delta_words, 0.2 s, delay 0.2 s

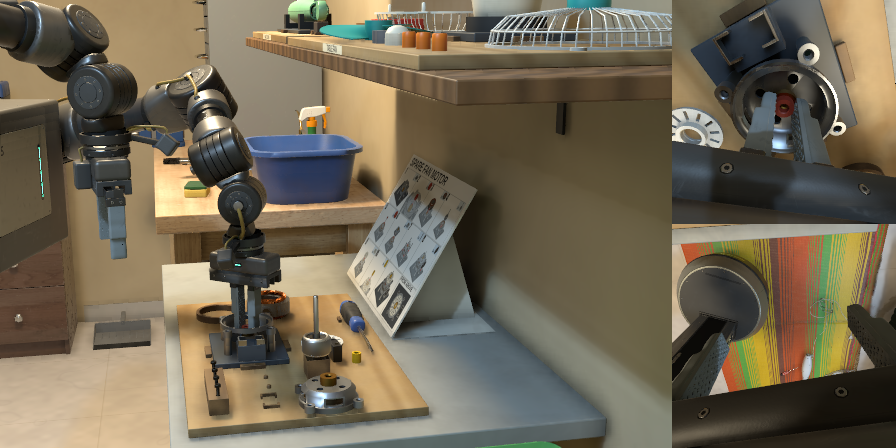R -317 303 1240, 0 100 0, 36 0 -93, 110. L -152 495 1437, 0 100 0, -89 0 46, 16. Base. Camera 558, 0 22 97, 100 1 0

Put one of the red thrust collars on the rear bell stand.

R right 0 L open 10 B500500500
